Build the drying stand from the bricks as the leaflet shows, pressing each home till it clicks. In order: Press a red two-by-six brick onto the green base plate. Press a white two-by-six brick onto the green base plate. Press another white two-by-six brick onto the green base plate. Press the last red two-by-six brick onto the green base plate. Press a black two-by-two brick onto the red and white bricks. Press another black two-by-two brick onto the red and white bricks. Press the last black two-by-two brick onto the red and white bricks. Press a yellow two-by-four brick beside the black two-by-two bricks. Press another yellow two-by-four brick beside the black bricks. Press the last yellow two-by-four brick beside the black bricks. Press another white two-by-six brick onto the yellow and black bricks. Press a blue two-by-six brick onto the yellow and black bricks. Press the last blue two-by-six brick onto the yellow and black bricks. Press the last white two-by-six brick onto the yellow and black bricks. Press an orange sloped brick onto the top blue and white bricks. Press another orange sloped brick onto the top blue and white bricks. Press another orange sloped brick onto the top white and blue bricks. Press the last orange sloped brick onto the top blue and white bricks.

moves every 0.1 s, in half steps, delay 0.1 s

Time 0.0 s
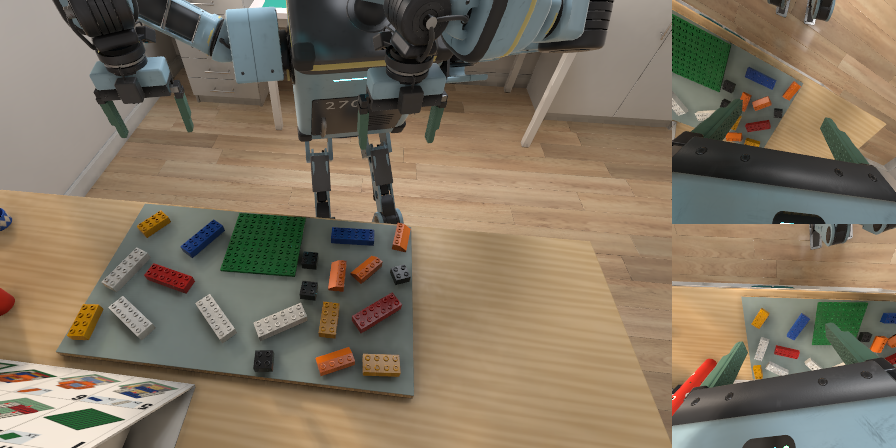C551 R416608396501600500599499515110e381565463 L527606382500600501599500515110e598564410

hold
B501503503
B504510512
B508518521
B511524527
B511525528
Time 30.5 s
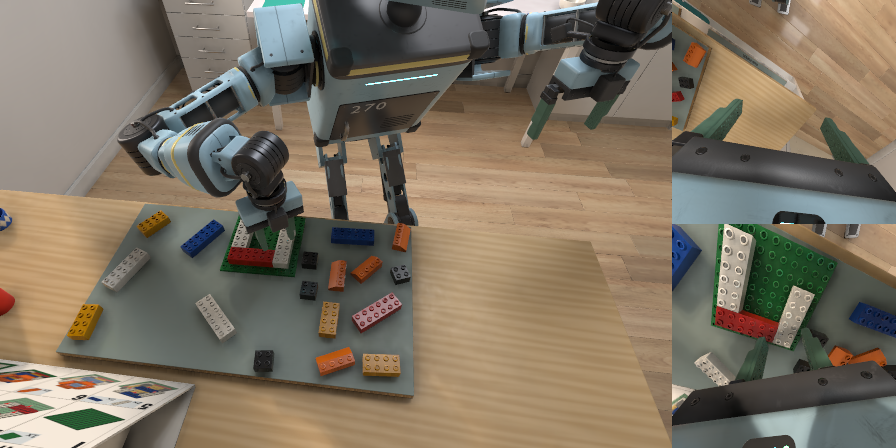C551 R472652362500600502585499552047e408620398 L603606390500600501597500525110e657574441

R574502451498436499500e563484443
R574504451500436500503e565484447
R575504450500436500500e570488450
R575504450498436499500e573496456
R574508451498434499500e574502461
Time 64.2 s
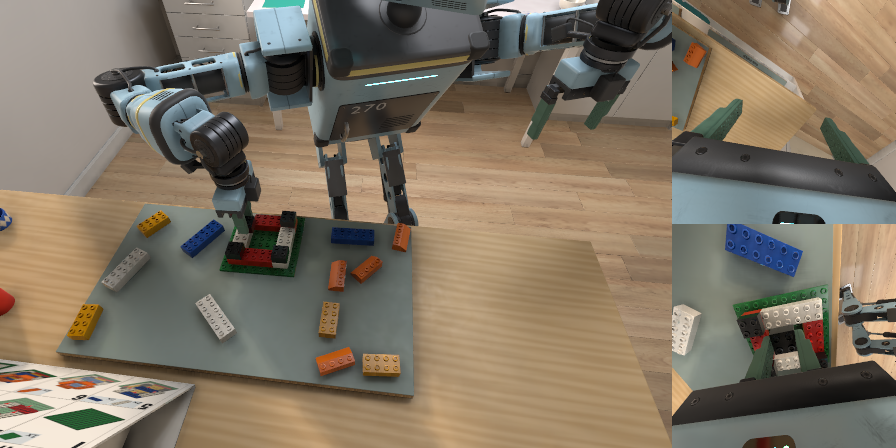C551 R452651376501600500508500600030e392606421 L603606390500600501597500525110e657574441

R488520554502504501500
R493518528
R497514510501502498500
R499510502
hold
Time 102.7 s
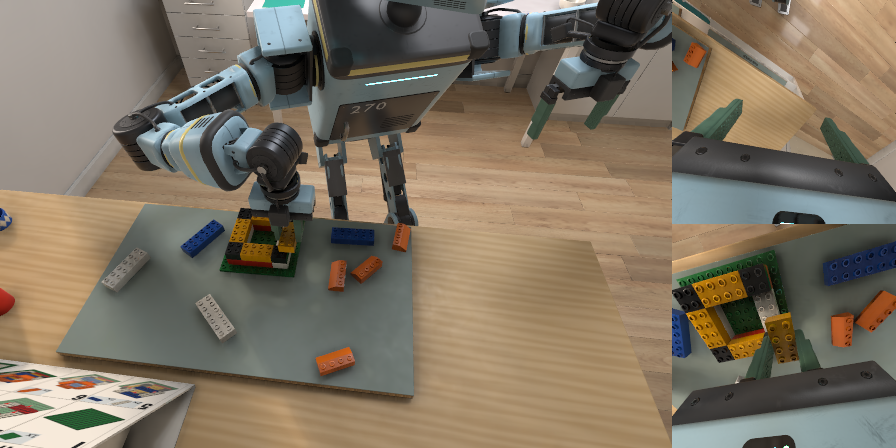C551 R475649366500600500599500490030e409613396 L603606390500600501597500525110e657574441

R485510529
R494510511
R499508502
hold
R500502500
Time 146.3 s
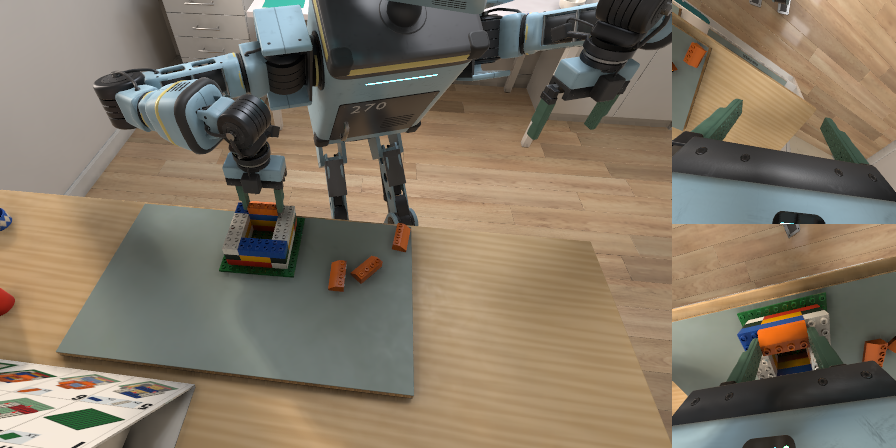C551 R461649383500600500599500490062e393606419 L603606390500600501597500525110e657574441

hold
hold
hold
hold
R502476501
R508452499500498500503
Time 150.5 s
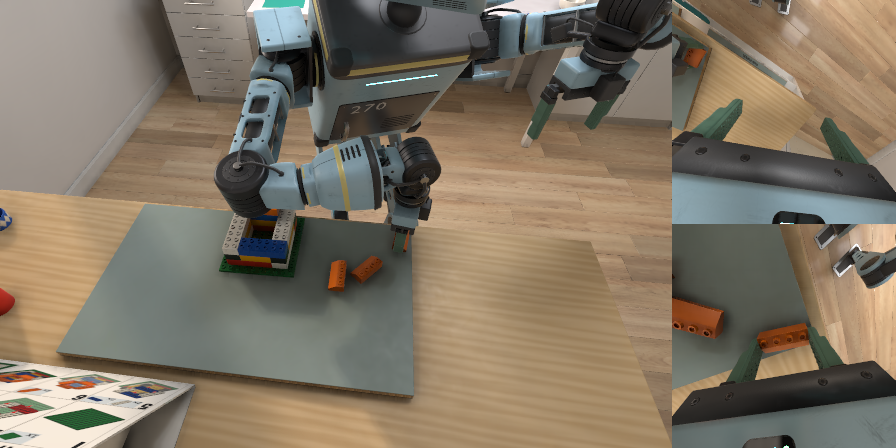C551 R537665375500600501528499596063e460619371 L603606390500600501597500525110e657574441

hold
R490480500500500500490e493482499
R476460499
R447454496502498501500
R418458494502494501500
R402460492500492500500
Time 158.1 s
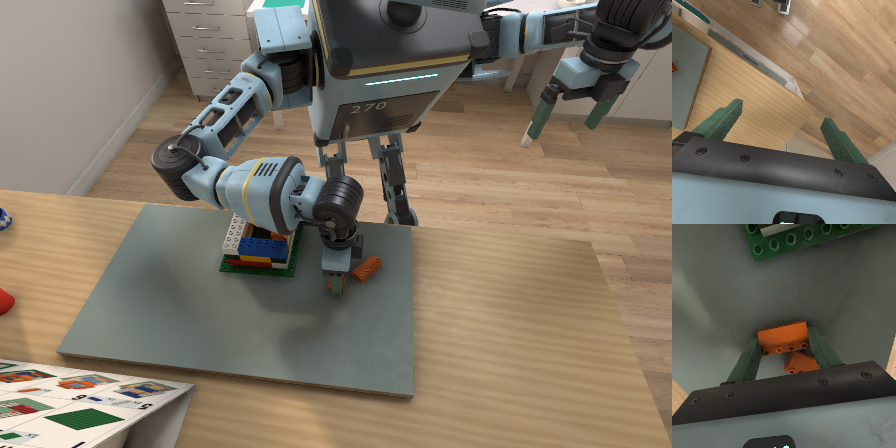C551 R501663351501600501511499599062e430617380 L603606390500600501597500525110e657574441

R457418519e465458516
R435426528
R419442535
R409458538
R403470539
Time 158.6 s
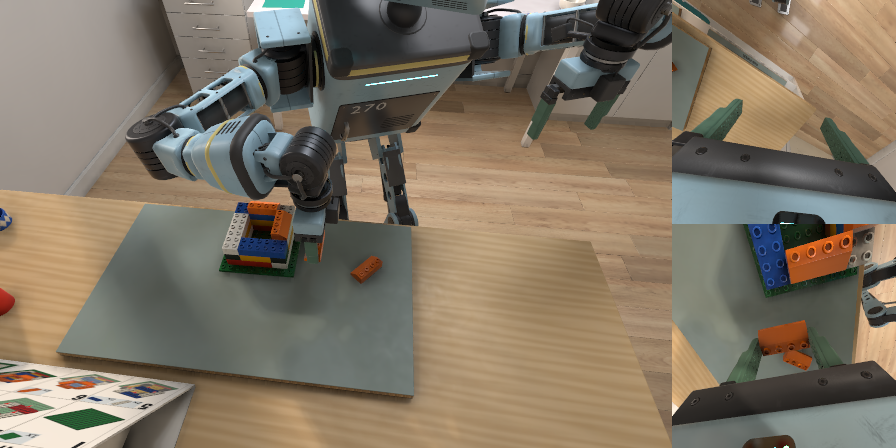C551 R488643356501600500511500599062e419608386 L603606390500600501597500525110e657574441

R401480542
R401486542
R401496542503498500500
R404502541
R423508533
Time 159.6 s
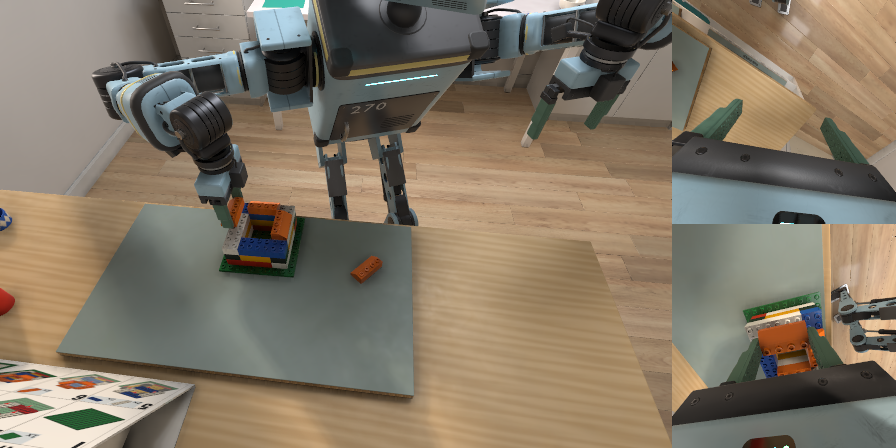C551 R448641373501600501510499600062e392604424 L603606390500600501597500525110e657574441

R500502500
hold
hold
R501512498499500502500
R501522498499498502500
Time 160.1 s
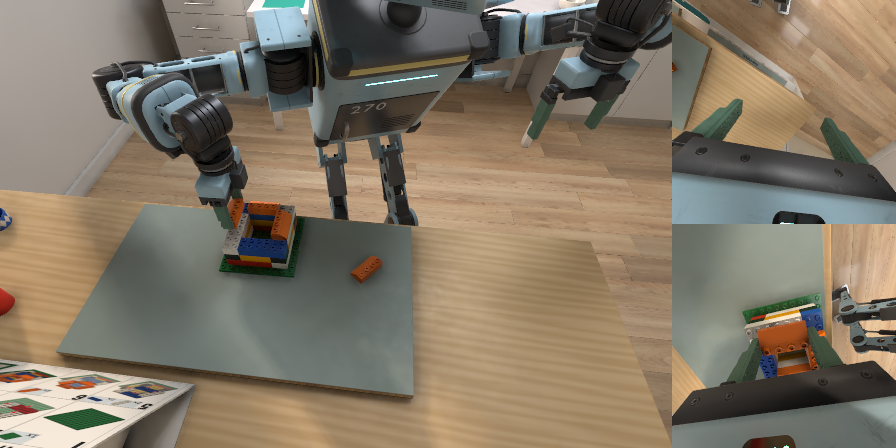C551 R448642373501600501510499600062e392604424 L603606390500600501597500525110e657574441

R503524500
R503522500
R503516500
R500510500
R500512500
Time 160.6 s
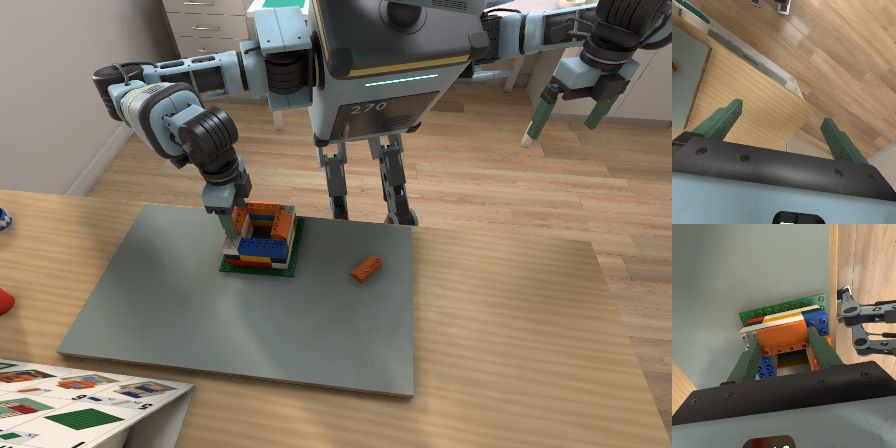C551 R448648373500600500509500600062e391605424 L603606390500600501597500525110e657574441

R500516500
R500524500
R499530502
R499528502
hold
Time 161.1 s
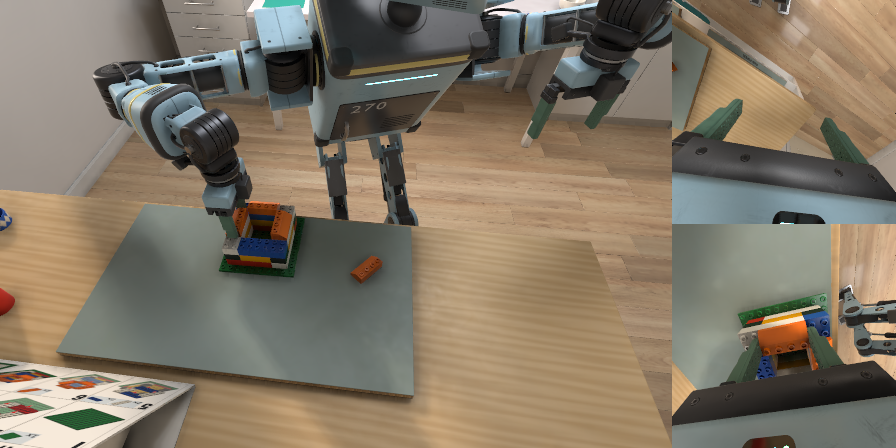C551 R449649373500600499509501600062e391605424 L604606391500600501597500525110e657574441

hold
R500514500
R500504500
R500502500
R500500500503500500511
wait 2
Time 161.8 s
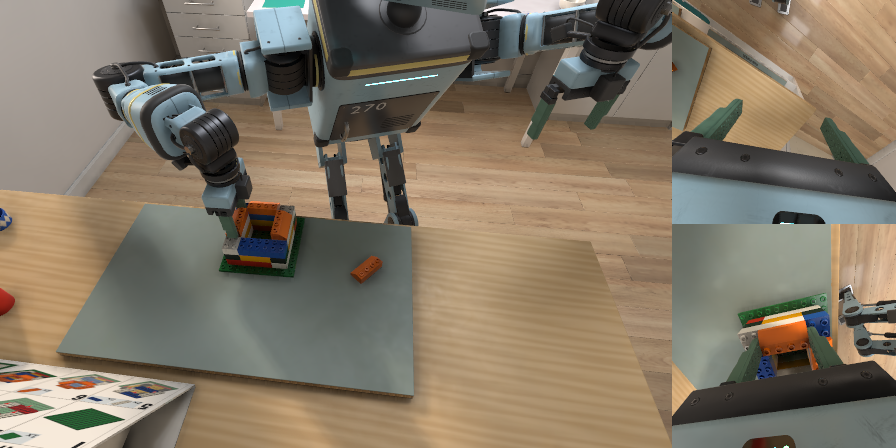C551 R448649373500600499509501600062e391605424 L603606390500600501597500525110e657574441

R500500500500500500500
hold
hold
R500474500
R504450498500502500503
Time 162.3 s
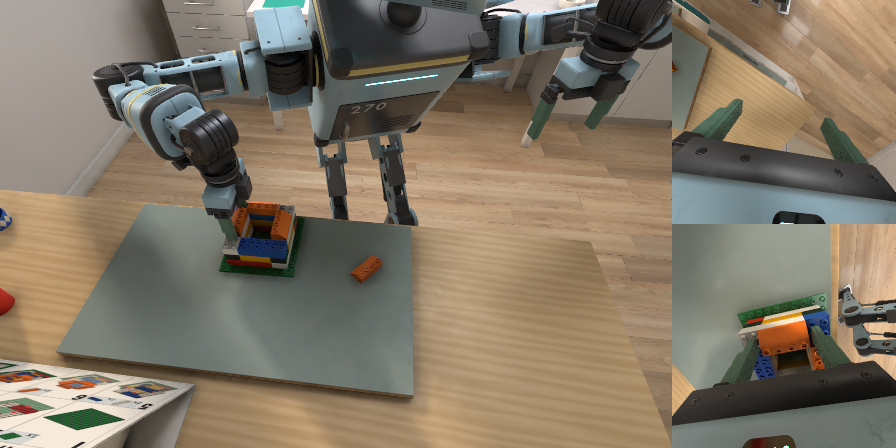C551 R449649373500600500509500600073e391605424 L603606390500600501597500525110e657574441

R525438491500508500500
R548440487500516500500e528496435
R572460480500520500500e540496420
R584486477500522500503e548502416
R590506477502524501500e557508415
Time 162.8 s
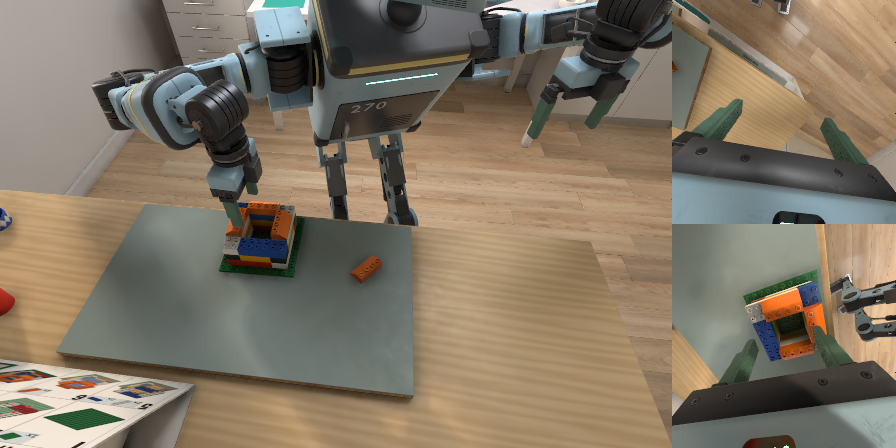C551 R458635370500600500519500598076e397604412 L603606390500600501597500525110e657574441

R590516477500524500500e561504423
R589524478500524500500
R587528477500524500500
R587532477501524498500
R584534477500524497503
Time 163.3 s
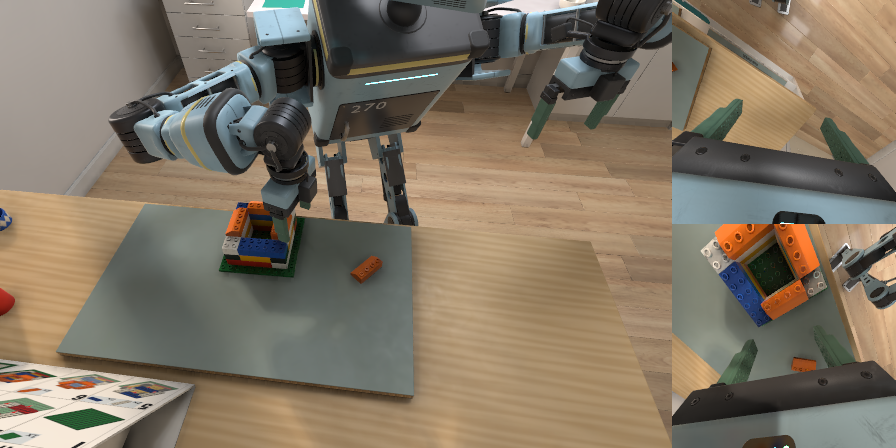C551 R483639364499600501541499591079e414606391 L603606390500600501597500525110e657574441

R583538479498524499500
R583540479498524499500
R580542479500524500500e567512464
R576544478500522500500
R562538483498522499500
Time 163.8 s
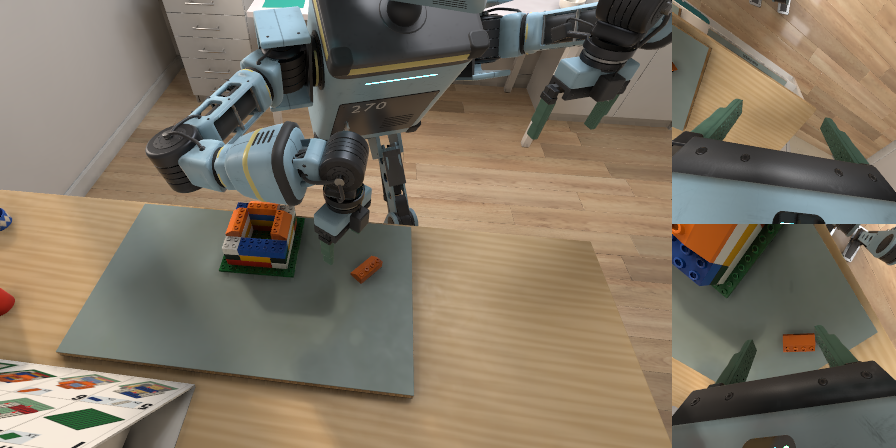C551 R506650358500600501561499579082e433611378 L603606390500600501597500525110e657574441

R547534489498522499500
R526524493498516499500
R512514497500508500500
hold
hold
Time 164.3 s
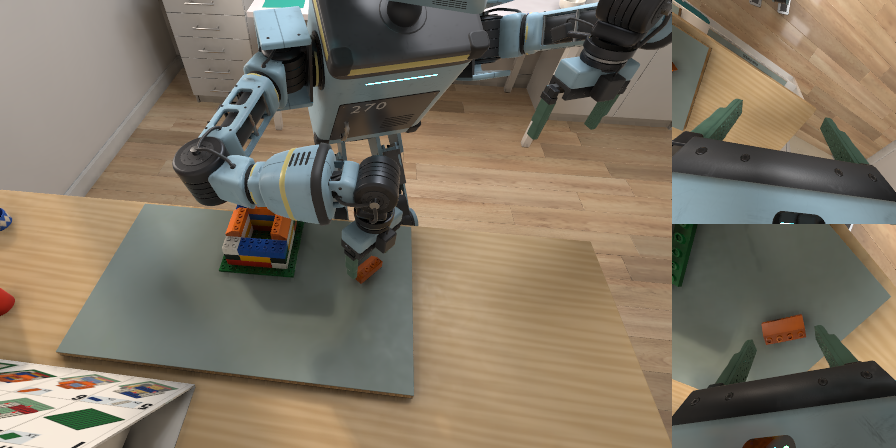C551 R517658355500600501574499568082e443614374 L603606390500600501597500525110e657574441

hold
hold
R498514499
R498528499500502500500
R499530502
R499524502
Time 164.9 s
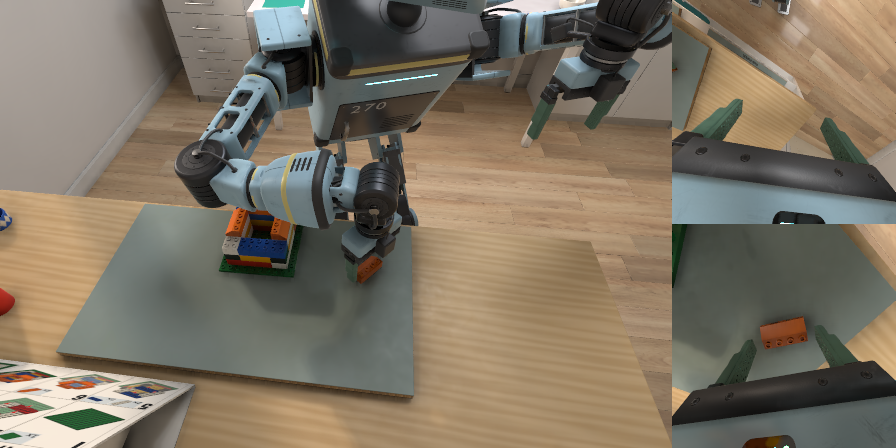C551 R517661355500600501574499567082e443616374 L603606390500600501597500525110e657574441

R500516500
R500508500
R500504500
hold
hold
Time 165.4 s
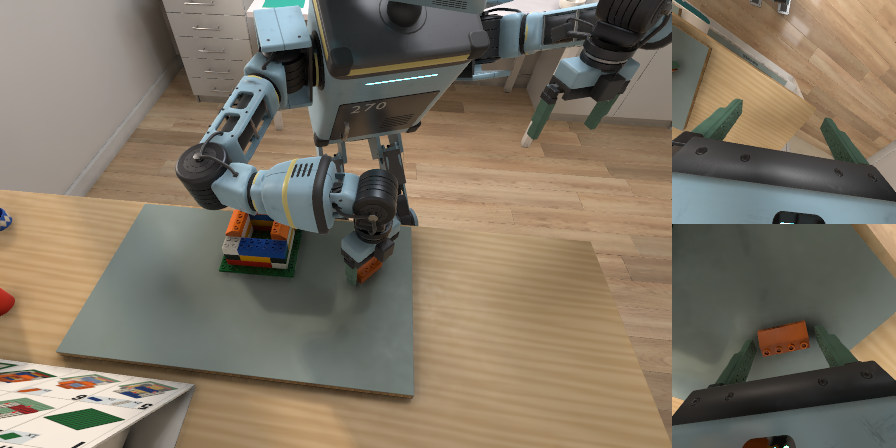C551 R517665355500600501574499567082e442618375 L603606390500600501597500525110e657574441

R500500500500500500470
hold
hold
hold
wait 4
R498474499
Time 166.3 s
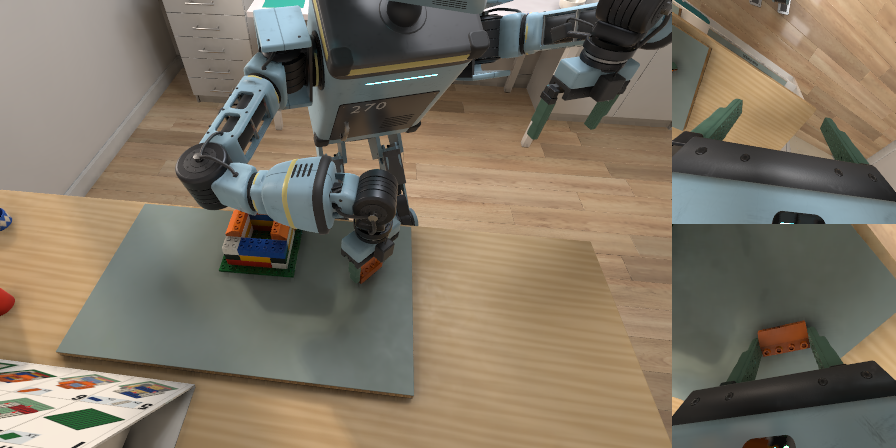C551 R517665355500600501574499567062e442618375 L603606390500600501597500525110e657574441

R494450501500496500500
R480442502500478500500
R466448504500456500500
R456454504500442500500e459472513
R448460505500436500500
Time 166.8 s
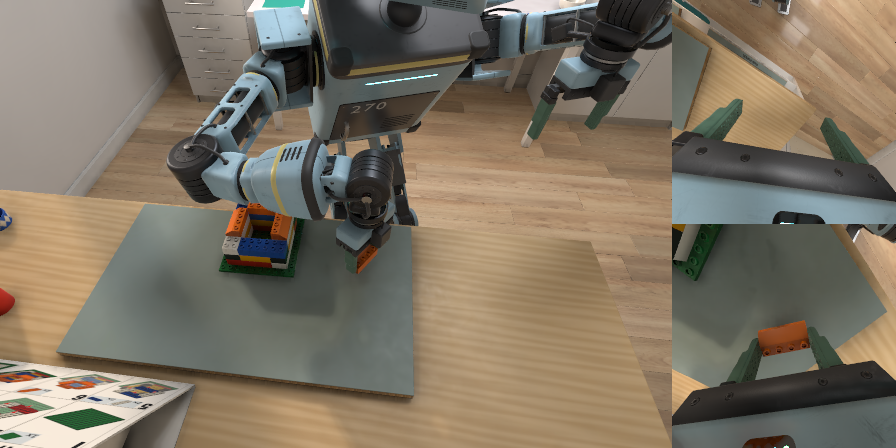C551 R513653355501600501561499579062e439613375 L603606390500600501597500525110e657574441

R445466505500436500500
R442470505502434501500
R441474504502434501500
R441476504500434500500
R437480506500434500500
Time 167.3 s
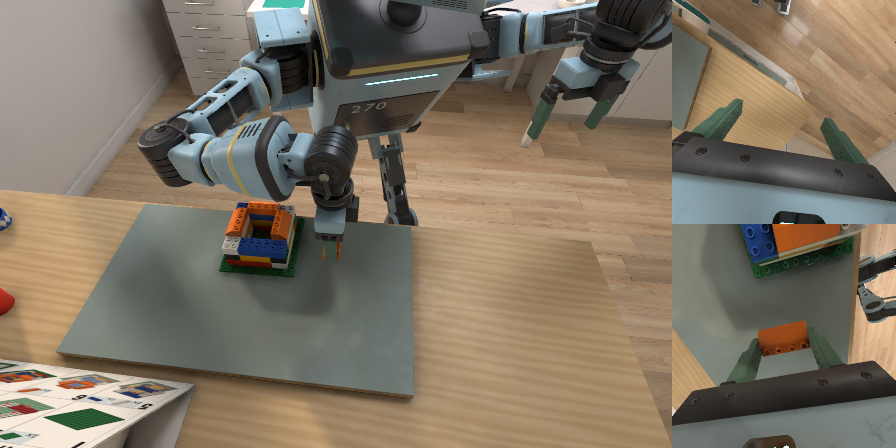C551 R497644357501600501504499600062e426608381 L603606390500600501597500525110e657574441

R437482506500434500500
R437484506500432500500e453486537
R437486506499432502500e455488538
R435488505499434502500
R435492505502434501500
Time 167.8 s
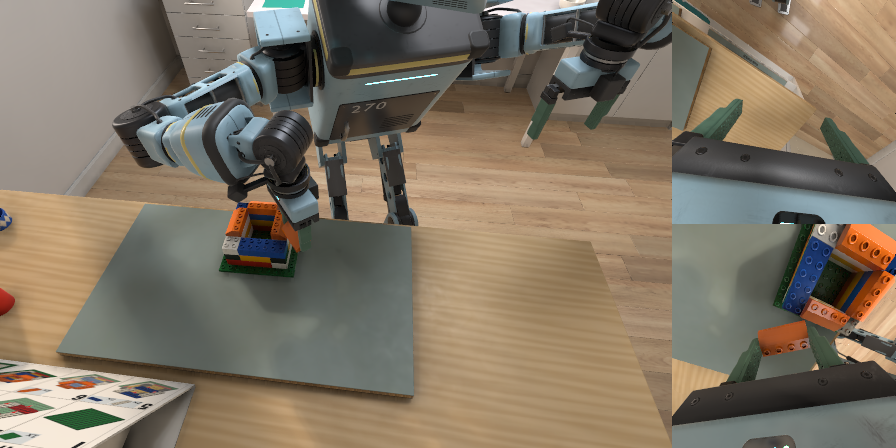C551 R480639358501600500444500583062e413606391 L603606390500600501597500525110e657574441

R434494506502434501500
R437500506500434500500
R442508505500434500500
R452516503500436500500
R473516502499454502500
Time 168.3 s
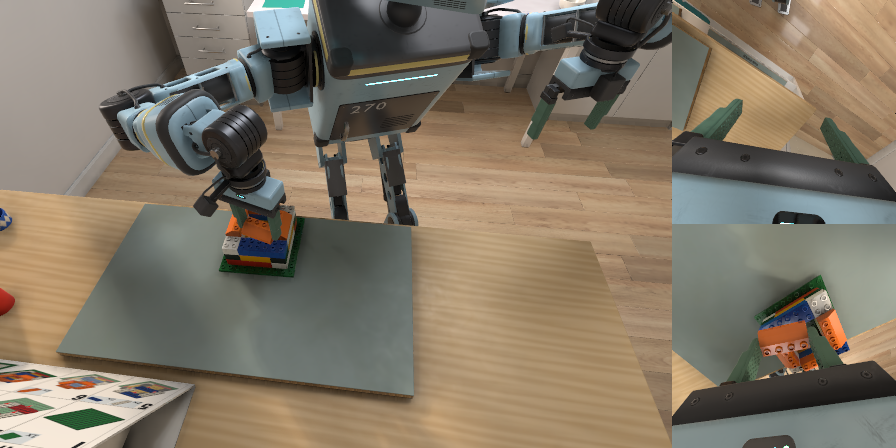C551 R462639360500600501406500534062e402606403 L603606390500600501597500525110e657574441

R492514501499474502500
R499510502500488500500
R500504500500494500500
hold
hold
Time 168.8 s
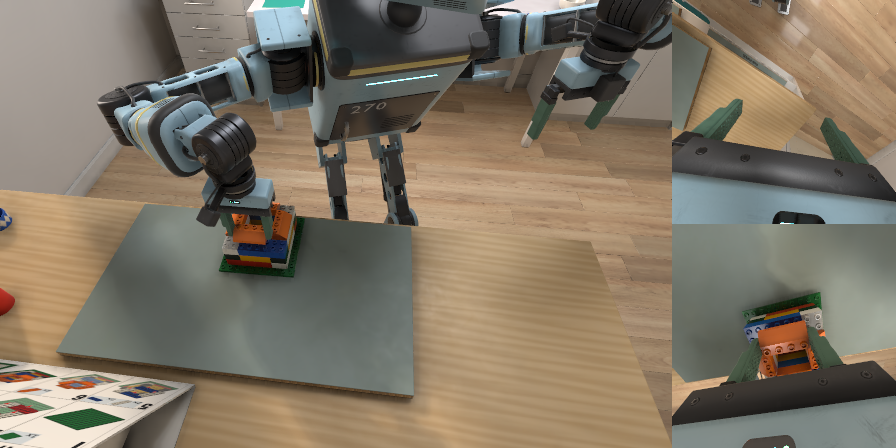C551 R459642360500600500401500510062e400607407 L603606390500600501597500525110e657574441

R501512498
R500524500
R500526503
R502522504
R500516503
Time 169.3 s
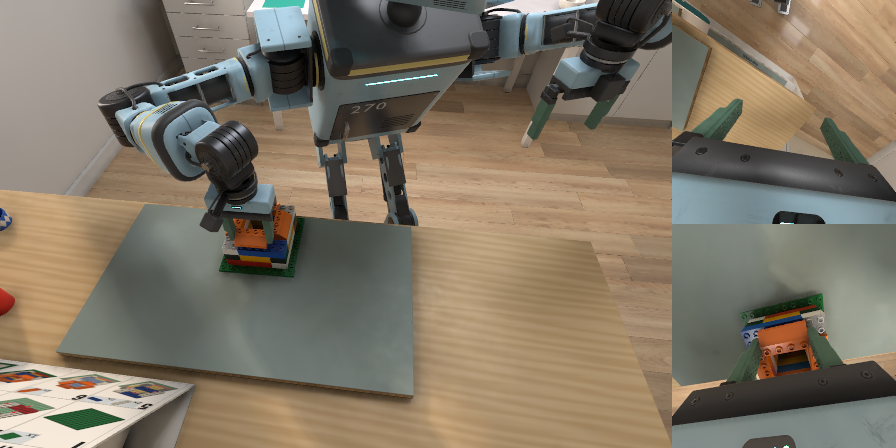C551 R459646360500600500400500510062e400608407 L603606390500600501597500525110e657574441

R500510500
R500510500
R500516500
R500524500
R500530500
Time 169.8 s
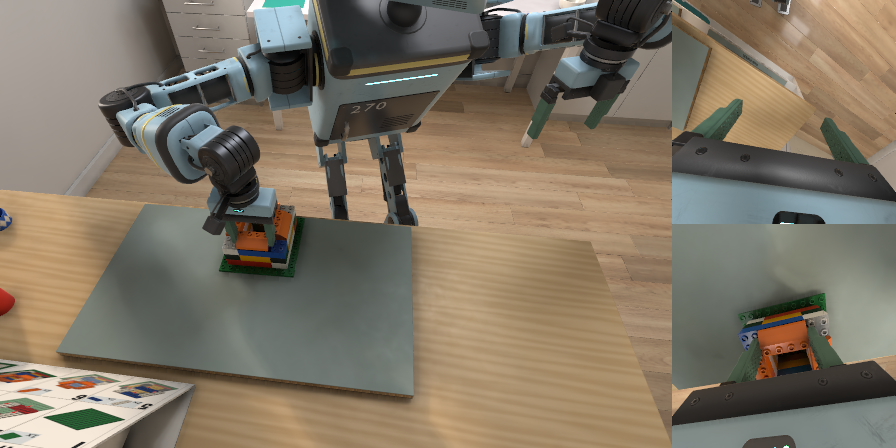C551 R459648361500600500401500510062e399608408 L603606391500600501597500525110e657574441

R500528500
hold
hold
R500514500
R500504500
R500500500
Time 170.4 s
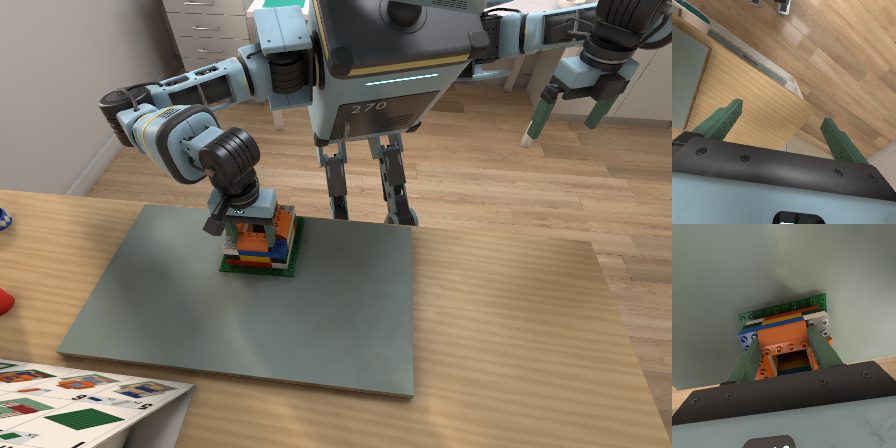C551 R459649361500600500401500510062e399609408 L603606391500600501597500525110e657574441

R500500500501500498511
hold
hold
hold
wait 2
R500476500e504488495
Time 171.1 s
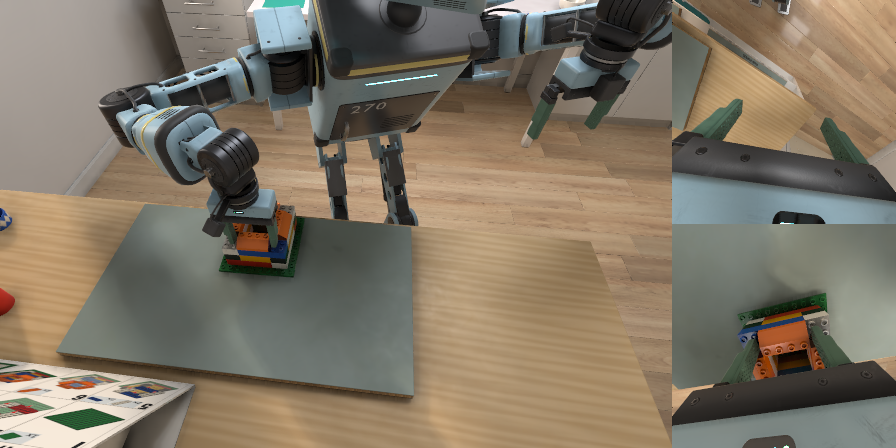C551 R459649361501600500401501510073e399609408 L603606390500600501597500525110e657574441

R500452500e502482494
R501432498
R500420500
R500412500
R501416498
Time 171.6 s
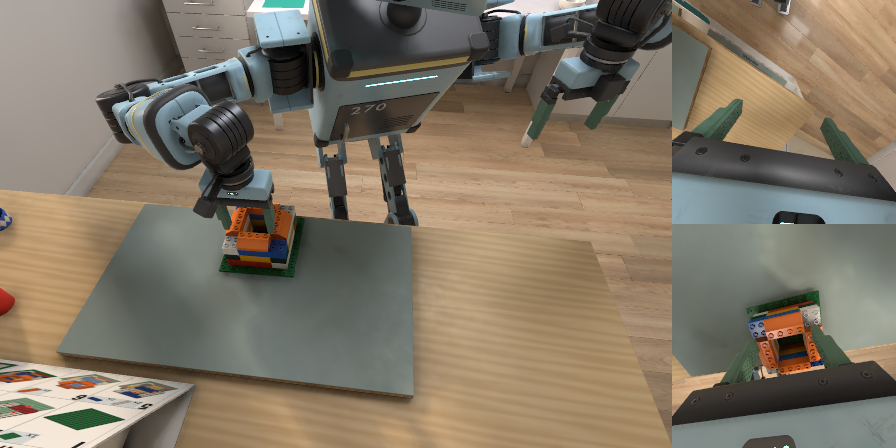C551 R459635361501600500400501510073e401605406 L603606390500600501597500525110e657575441

R501430498e514472483
R500446500e508462493 Le500494503
R500464500e504464501
R500480500e503480500
R500490500
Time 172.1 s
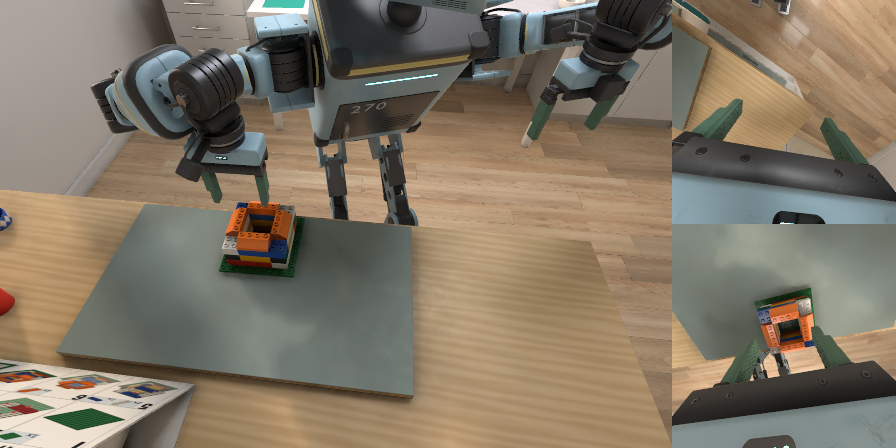C551 R459618361501600500400501510073e403597403 L603606390500600501597500525110e657574441

hold
hold
hold
hold
hold
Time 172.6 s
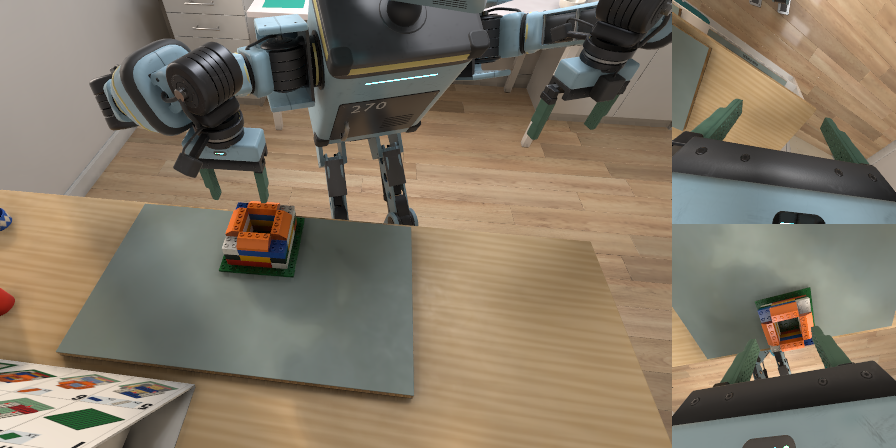C551 R459616361501600500400501509073e404596403 L603606390500600501597500525110e657574441

hold
hold
hold
hold
hold
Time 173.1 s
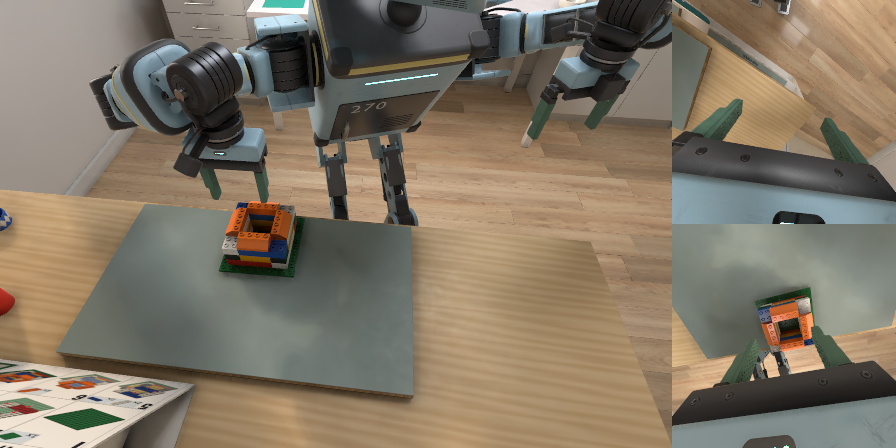C551 R459616361501600500400501510073e404596403 L603606390500600501597500525110e657574441

done
